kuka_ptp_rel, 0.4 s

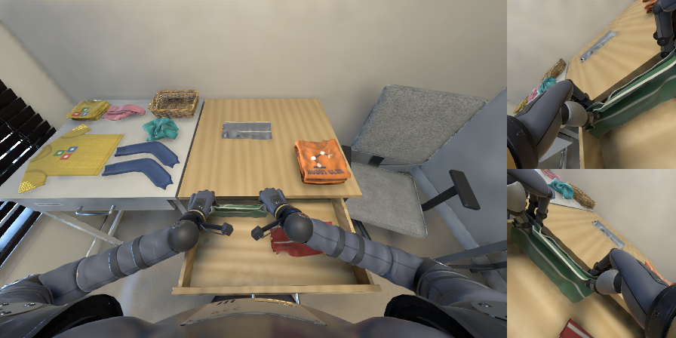R joints 19 36 -65 124 -10 -62 61, 419 -32 814, 25 18 -95, 90 31 29, 0, tips 15 40 126, 21 53 126, 3 51 126, -13 47 121, -27 49 110. L joints 12 46 -60 130 -18 -72 73, 416 149 814, 29 -2 -96, -96 3 -29, 0, tips 15 -37 126, 20 -53 126, 4 -52 126, -12 -47 122, -28 -49 109. Torso joints 703. Base. Head 0 52. Camera 125 0 1407, 61 0 -79, 0 -100 0

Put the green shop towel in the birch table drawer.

R: PTP_REL {A1 -1.21, A2 -0.43, A3 -0.17, A4 -3.02, A5 -0.77, A6 2.73, A7 0.65}
L: PTP_REL {A1 -1.07, A2 -0.97, A3 -0.45, A4 -3.11, A5 -1.10, A6 2.03, A7 0.70}
